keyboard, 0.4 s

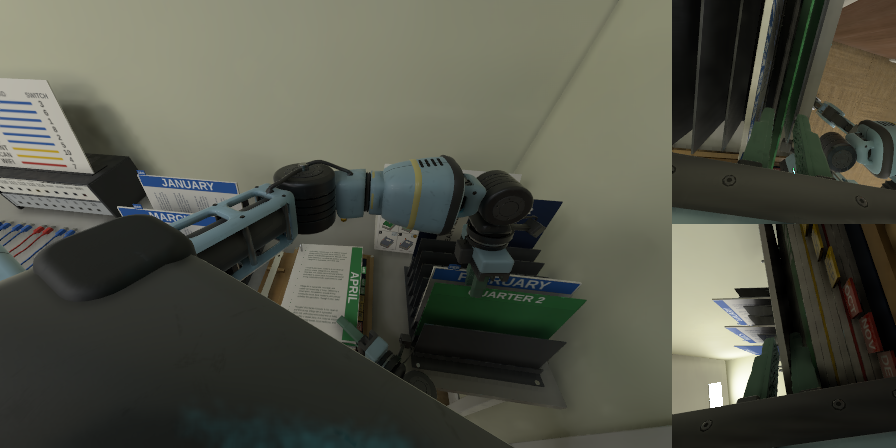R 17 602 247, -69 6 72, 8 100 0, 13. L 287 444 261, 13 97 -19, -13 -18 -98, 21. Base. Head 30 45. Camera 680, 0 71 71, 100 0 0

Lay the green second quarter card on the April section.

L> d3 f24 s5 x18
